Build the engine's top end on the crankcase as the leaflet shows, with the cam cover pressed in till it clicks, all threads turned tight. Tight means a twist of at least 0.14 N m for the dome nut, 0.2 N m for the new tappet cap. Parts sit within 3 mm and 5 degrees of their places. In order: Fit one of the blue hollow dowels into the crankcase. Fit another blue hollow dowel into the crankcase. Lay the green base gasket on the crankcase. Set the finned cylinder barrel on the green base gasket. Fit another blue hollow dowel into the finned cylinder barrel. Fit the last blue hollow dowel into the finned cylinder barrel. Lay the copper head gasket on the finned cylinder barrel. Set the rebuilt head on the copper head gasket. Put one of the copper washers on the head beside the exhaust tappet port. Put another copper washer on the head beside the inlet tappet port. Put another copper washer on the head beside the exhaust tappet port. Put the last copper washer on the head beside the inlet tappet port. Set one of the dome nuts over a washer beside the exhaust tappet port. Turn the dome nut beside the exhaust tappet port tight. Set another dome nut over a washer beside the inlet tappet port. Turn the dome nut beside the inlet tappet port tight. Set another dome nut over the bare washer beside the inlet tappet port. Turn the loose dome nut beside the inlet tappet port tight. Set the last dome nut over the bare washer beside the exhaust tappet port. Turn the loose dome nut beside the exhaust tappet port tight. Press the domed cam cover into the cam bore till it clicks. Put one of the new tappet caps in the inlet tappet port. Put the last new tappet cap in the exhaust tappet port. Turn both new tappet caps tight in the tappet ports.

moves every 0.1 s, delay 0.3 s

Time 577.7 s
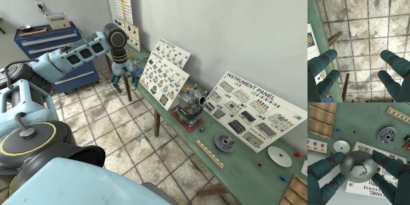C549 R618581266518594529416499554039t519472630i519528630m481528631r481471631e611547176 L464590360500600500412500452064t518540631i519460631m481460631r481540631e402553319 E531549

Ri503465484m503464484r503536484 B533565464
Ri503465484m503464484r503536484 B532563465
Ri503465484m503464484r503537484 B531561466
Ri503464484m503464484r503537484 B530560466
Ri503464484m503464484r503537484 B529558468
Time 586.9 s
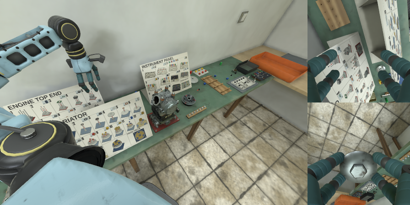C549 R618581266518594529416499554039t519472630i519528630m481528630r481471631e611547176 L427584356500600500519500402064t518540631i519460631m481460631r481540631e385544294 E531549

Ri505464483m505464483r505538482 L486511496
Ri505464483m505464483r505538482 L472523493500499500500
Ri505464483m505464483r505538482 L458534490
Ri505464483m505464483r505538482 L448542488501498501500
Ri505464483m505464483r505538482 L443544486501497501500
Ri505464483m505464483r505538482 L442544485501497501500
Ri505464483m505464483r505538482 L442544485501497501500e497498477
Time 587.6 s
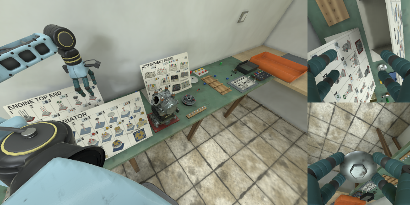C549 R618581266518594529416499554039t519472630i519528630m481528630r481471631e611547176 L418591355500600500519500402064t518540631i519460631m481460631r481540631e383542287 E531549

Ri505464483m505464483r505538482 L446541485e497503481
Ri505464483m505464483r505538482 L452537486501499501500e498503486
Ri505464483m505464483r505538482 L461532490
Ri505464483m505464483r505538482 L468528494501500501500
Ri506464483m505464483r505538482 L475528500
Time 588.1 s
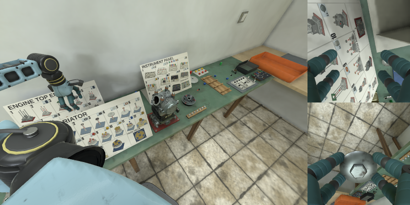C549 R618581266518594529416499553039t519472630i519528630m481528630r481471631e611547176 L393611349500600500523501403064t518540631i519460631m481460631r481540631e381541275 E531549

Ri506464483m506464483r505538482 L479530503501501501500
Ri506464483m506464483r506538482 L481535505
Ri506464483m506464483r506538482 L483541506500502500500m500498500
Ri506464483m506464483r506538482 L485549507499502500500m500497500
Ri506464483m506464483r506538482 L486556508499503500500m500495500
